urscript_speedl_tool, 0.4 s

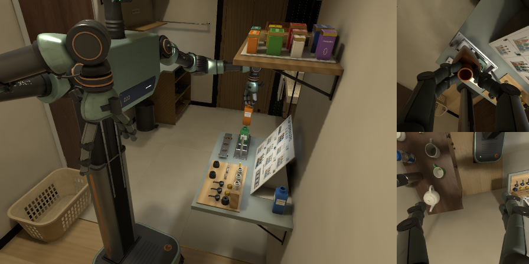R -192 331 477, 0 100 0, 41 0 91, 126, tips 0 -75 146, 12 74 147, -12 74 147. L 322 621 1408, -2 100 3, 37 4 -93, 16, tips 0 23 144, 12 -10 146, -12 -11 145. Base. Camera 882, 1 51 86, 100 -3 0

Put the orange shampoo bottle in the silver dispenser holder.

speedl(in_tool([-0.001, 0.000, 0.000, 0.00, 0.00, 0.00]), a=5) # right
rq_move(0) # right
set_thumb([0.000, 0.000, 0.000]) # right
set_index([0.000, 0.000, 0.000]) # right
set_middle([0.000, 0.000, 0.000]) # right
speedl(in_tool([0.000, 0.005, 0.153, 0.00, 0.00, 0.00]), a=5) # left
rq_move(253) # left
set_thumb([0.000, -0.013, -0.010]) # left
set_index([0.000, 0.010, -0.008]) # left
set_middle([0.000, 0.013, -0.009]) # left
set_base([0.000, 0.000, 0.000])
